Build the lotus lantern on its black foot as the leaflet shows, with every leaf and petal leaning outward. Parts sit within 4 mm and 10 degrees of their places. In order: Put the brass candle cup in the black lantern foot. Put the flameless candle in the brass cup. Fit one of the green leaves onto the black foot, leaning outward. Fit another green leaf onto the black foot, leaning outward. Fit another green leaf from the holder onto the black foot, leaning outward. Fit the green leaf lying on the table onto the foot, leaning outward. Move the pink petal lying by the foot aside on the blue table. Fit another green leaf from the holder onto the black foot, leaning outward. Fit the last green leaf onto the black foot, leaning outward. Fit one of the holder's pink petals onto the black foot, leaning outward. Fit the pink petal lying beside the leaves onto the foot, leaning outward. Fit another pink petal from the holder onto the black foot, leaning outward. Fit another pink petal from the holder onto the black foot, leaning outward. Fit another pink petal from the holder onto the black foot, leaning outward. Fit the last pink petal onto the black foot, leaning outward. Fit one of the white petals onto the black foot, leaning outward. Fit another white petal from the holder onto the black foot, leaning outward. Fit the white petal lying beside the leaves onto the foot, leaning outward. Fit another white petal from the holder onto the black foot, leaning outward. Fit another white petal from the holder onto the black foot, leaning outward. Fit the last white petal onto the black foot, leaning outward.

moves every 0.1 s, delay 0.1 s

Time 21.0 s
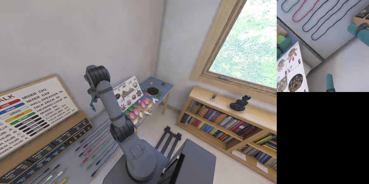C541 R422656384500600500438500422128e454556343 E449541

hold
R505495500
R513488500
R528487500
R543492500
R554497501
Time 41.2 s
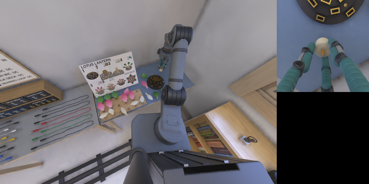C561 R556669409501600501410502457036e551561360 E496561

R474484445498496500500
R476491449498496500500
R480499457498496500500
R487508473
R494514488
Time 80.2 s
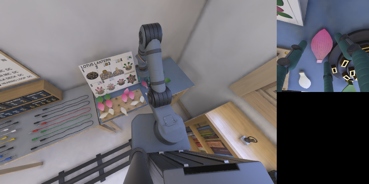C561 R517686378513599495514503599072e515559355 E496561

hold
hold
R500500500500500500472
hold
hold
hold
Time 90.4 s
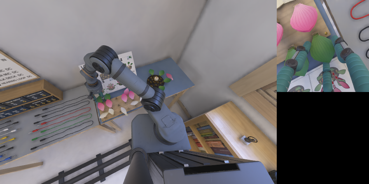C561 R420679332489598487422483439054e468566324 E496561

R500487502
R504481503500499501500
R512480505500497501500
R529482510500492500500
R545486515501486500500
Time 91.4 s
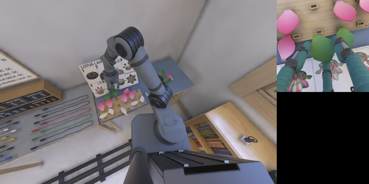C561 R454667346490599486448483416054e493553330 E496561

R560499531501483500500
R560500532501484500500
R559500534501484500500
R557500535500484500500
R556501536500483500500
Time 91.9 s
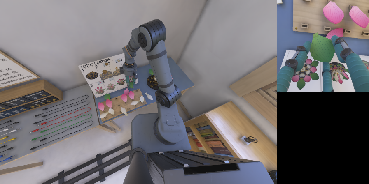C561 R487666363494599485477484404054e514551340 E496561

R555503538501483500500
R553505538501483500500
R547507536501483501500
R538510531501485501500
R524514521501490500500
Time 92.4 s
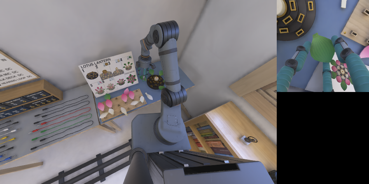C561 R514669383497599483508484402054e530556352 E496561

R511515511501495500500
R503510505
hold
hold
hold
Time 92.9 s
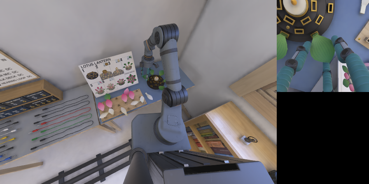C561 R519674388498599484515484402054e533561357 E496561

hold
hold
R499502500501499500500
R499503501501498500500
R500504501
R500504500
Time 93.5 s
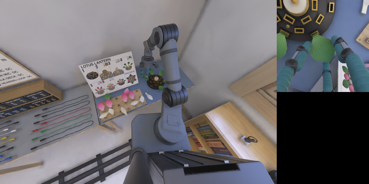C561 R519675388498599485517485403054e533562358 E496561

R500504500
R500504500
R500503500
hold
hold
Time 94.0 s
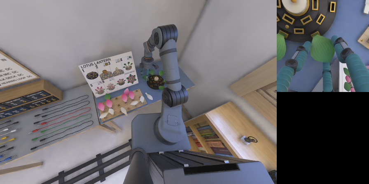C561 R519676388498599485517485403054e533562358 E496561

R499503500500500499500
R499506500500501498513
hold
R500502500500500499500
hold
hold
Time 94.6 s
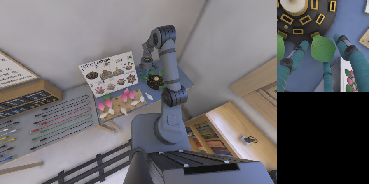C561 R519678388500599484515485402067e532563359 E496561

hold
R500492502
R499483502
R494476496500503501500
R487473489500507501500
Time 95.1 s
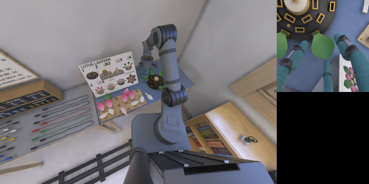C561 R518672387499599485514485402067e532560356 E496561

R475474477501512502500
R464477467501516503500
R457482461501519504500
R452486460500519504503
R450491461499519504500
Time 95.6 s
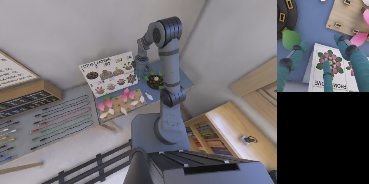C561 R498660371490599489485488402067e527548340 E496561

R448495463499519505500
R447499464498518505500
R446501465498518505500
R444505468498519506500
R443509470498519506500
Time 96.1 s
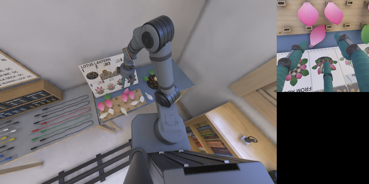C561 R472660353480598493456484412070e517544330 E496561

R443513473497518506500
R444516476497518506500
R450519482497516506500
R457520487498514505500
R470519494499509504500
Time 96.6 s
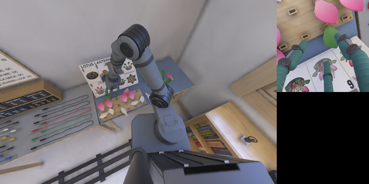C561 R442670339468595497430475433070e494551325 E496561

R481516498499504503500
R492509500
R497502501500500501500
hold
hold
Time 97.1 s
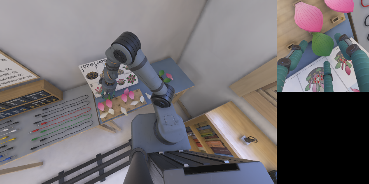C561 R437674338466594498428472436070e491555326 E496561

hold
hold
R498508500
R496514500
R495514500500500501500
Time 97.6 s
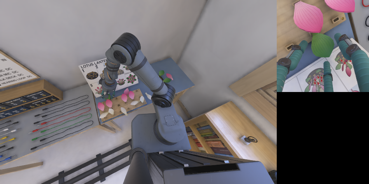C561 R436676338466594498428472436070e490556327 E496561

R496510500
R499505500
hold
hold
R500500500500500500473
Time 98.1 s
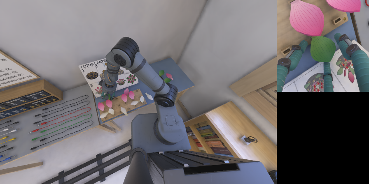C561 R435680338465594498428472436070e489560327 E496561

hold
hold
hold
hold
hold
